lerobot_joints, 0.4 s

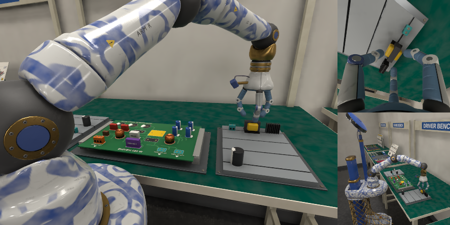R joints 5 53 -21 57 17 73 -45, 644 -152 80, -1 0 -100, 93 37 -1, 51, tips 0 -33 147, 29 17 146, -29 17 147. Torso joints 478. Base. Camera 10 -267 299, 75 58 -33, 60 -80 -4
{"j1.pos": 4.9, "j2.pos": 53.0, "j3.pos": -20.8, "j4.pos": 56.8, "j5.pos": 17.3, "j6.pos": 73.3, "j7.pos": -44.6, "grip.pos": 36, "thumb_x.pos": 0.0, "thumb_y.pos": -33.3, "thumb_z.pos": 146.7, "index_x.pos": 28.9, "index_y.pos": 16.7, "index_z.pos": 146.4, "middle_x.pos": -29.0, "middle_y.pos": 16.7, "middle_z.pos": 146.6, "t1.pos": 478.0, "forward.pos": 0.0, "left.pos": 0.0, "turn_left.pos": 0.0}

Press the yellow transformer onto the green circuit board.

{"j1.pos": 4.8, "j2.pos": 53.1, "j3.pos": -20.7, "j4.pos": 57.6, "j5.pos": 17.4, "j6.pos": 72.0, "j7.pos": -44.6, "grip.pos": 36, "thumb_x.pos": 0.0, "thumb_y.pos": -33.1, "thumb_z.pos": 146.6, "index_x.pos": 28.4, "index_y.pos": 16.6, "index_z.pos": 146.4, "middle_x.pos": -29.3, "middle_y.pos": 16.8, "middle_z.pos": 146.7, "t1.pos": 478.0, "forward.pos": -0.1, "left.pos": 0.0, "turn_left.pos": 0.0}
